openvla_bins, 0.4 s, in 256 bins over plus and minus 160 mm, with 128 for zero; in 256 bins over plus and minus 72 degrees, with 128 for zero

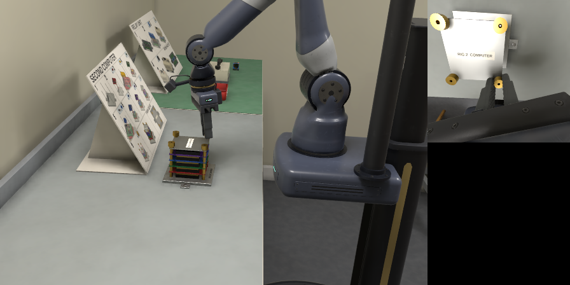R -17 -27 1363, 9 92 37, -26 -34 91, 16. Base. Camera 605, 4 -92 -38

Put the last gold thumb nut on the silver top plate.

128 127 129 123 95 115 71 128 128 128
